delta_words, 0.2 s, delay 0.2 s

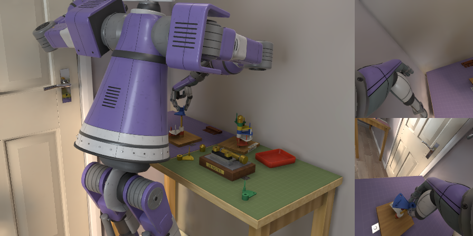R 21 476 1569, 0 100 0, -98 0 22, 13, tips 15 31 124, 24 58 125, 7 60 125, -10 41 60. L -205 242 1741, 0 100 0, -55 0 -83, 96, tips 15 12 123, 21 -106 124, 4 -106 125, -13 -107 122. Base. Camera 1420, 0 32 95, 100 -1 0

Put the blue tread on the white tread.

R down 5 cw 1 close 13t501506498i499496499m500499500r500500500 L right 0 B500500500
